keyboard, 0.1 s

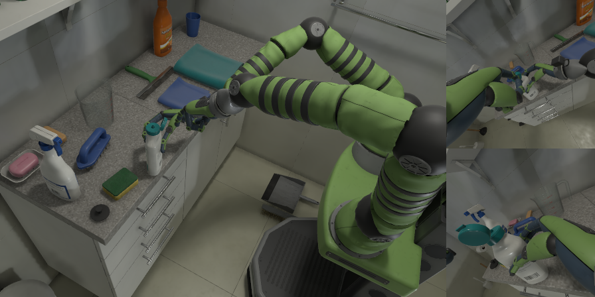R -113 809 715, -43 43 -80, -88 -1 47, 47, tips 15 12 147, 23 73 144, 6 75 144. L 15 692 651, -1 100 0, 91 1 -42, 0, tips 35 -91 109, 30 -119 143, 5 -30 68. Camera 922, 9 74 66, 99 -12 0

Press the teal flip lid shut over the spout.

R> x15 L> a9 r1 w1 l1
